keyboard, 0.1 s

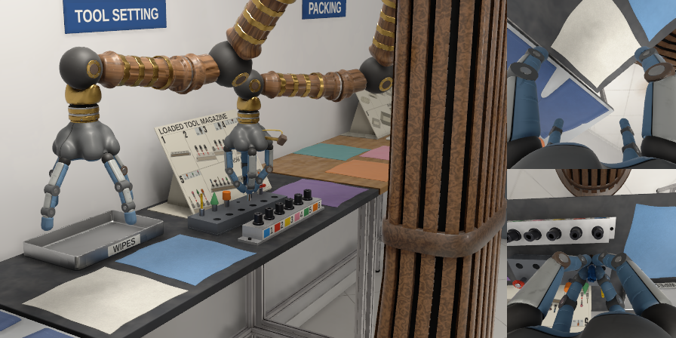R -15 511 1861, 0 100 0, -98 0 -18, 9, tips 0 -14 178, 14 0 179, 0 14 179, -14 0 178. L -333 417 1358, 0 100 0, 55 0 84, 195, tips 0 110 179, 110 0 179, 0 -110 179, -110 0 179. Base. Camera 648, 0 24 97, 100 0 0

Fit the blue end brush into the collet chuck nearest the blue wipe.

R> d4 s6 x9
